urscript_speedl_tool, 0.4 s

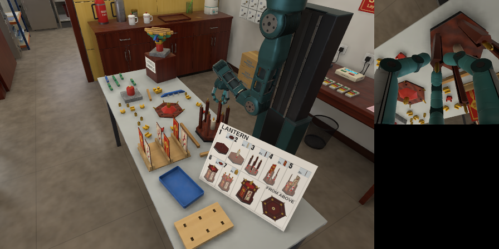R 213 702 1108, 0 100 2, -52 2 -85, 24, tips 0 -20 153, 18 10 152, -18 10 152. Base. Camera 896, 1 62 78, 100 -2 0

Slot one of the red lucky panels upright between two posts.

speedl(in_tool([-0.058, 0.088, -0.091, -0.02, 0.00, -0.36]), a=5)
rq_move(175)
set_thumb([0.000, -0.015, 0.000])
set_index([0.014, 0.006, 0.000])
set_middle([-0.013, 0.005, 0.000])
set_base([0.000, 0.000, 0.000])
